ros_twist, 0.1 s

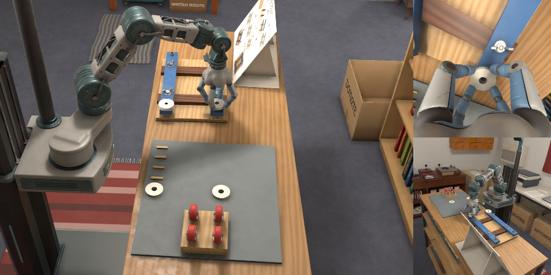R 531 297 80, 0 -1 -100, 95 -31 0, 52, tips 0 -33 157, 35 0 157, 0 38 156, -34 0 158. Base. Camera 514 -1280 1308, -1 75 -67, 100 3 2

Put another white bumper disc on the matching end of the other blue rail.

twist: {linear: {x: 0.000, y: -0.004, z: -0.029}, angular: {x: 0.00, y: 0.00, z: 0.00}}
gripper: {position: 0.037}
thumb: {thumb_x: 0.000, thumb_y: 0.000, thumb_z: 0.000}
index: {index_x: 0.000, index_y: 0.000, index_z: 0.000}
middle: {middle_x: 0.000, middle_y: 0.000, middle_z: 0.000}
ring: {ring_x: 0.000, ring_y: 0.000, ring_z: 0.000}
cmd_vel: {linear: {x: 0.000, y: 0.000}, angular: {z: 0.00}}
